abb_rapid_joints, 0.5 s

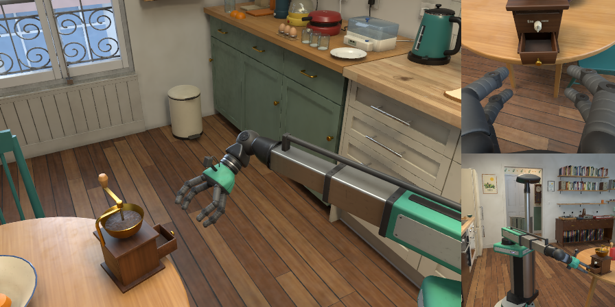R joints -63 129 153 58 -87 2, 213 788 816, -73 43 -54, 51 86 0, 79, tips 18 -48 146, 18 48 146, -18 48 146, -18 -48 147. Torso joints 617. Camera -544 415 1500, 81 28 -52, 31 -95 -2
MoveAbsJ [-63.4,129.4,153.3,57.6,-86.6,1.9], vmax, fine, tool0;
g_MoveTo 79.2;
Set_thumb [18.2,-47.6,146.4];
Set_index [18.4,47.6,146.4];
Set_middle [-18.4,47.6,146.3];
Set_ring [-18.4,-47.6,146.8];
Set_torso [617.2];

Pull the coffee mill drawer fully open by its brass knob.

Stop;
